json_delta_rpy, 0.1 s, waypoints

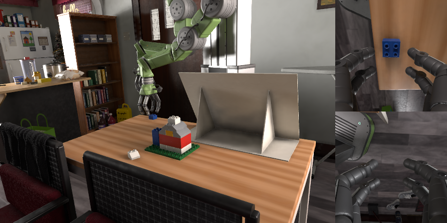R 156 -406 121, 0 0 -100, 48 -88 0, 40, tips 19 -28 147, 18 28 147, -18 28 147, -18 -28 147. L 224 -210 41, 0 0 -100, 92 38 0, 53, tips 19 34 146, 18 -35 147, -18 -35 146, -18 35 147. Base. Camera 731 924 358, -46 -85 -25, -87 49 -6

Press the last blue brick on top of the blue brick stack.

{"right": {"position": {"x": 0.9, "y": 0.1, "z": 0.0}, "rotation": {"roll": 0.1, "pitch": 0.3, "yaw": 0.5}, "index": {"index_x": 0.0, "index_y": 0.4, "index_z": 0.3}, "middle": {"middle_x": 0.0, "middle_y": -0.9, "middle_z": -0.2}, "ring": {"ring_x": 0.0, "ring_y": -0.1, "ring_z": -0.1}}, "left": {"position": {"x": 1.7, "y": -1.4, "z": -18.5}, "rotation": {"roll": 0.1, "pitch": -0.1, "yaw": -0.5}, "grip": 0.18, "thumb": {"thumb_x": 0.0, "thumb_y": -16.0, "thumb_z": 0.0}, "index": {"index_x": 0.0, "index_y": 15.8, "index_z": 0.0}, "middle": {"middle_x": 0.0, "middle_y": 15.8, "middle_z": 0.0}, "ring": {"ring_x": 0.0, "ring_y": -15.8, "ring_z": 0.0}}, "base": {"forward": -0.4, "left": 0.1, "turn_left": 0.0}}
